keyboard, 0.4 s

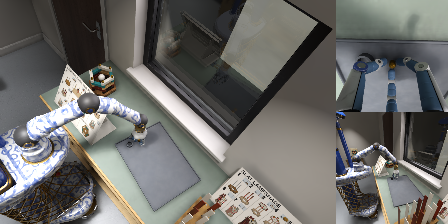R 25 1401 677, 0 100 1, 100 0 9, 25, tips 0 -20 147, 17 11 146, -18 10 147. Base. Camera 1423, 13 83 54, 99 -15 0

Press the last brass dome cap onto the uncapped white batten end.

> d1 r1 w1 x12 thumb 0 7 0 index -6 -4 0 middle 6 -3 0
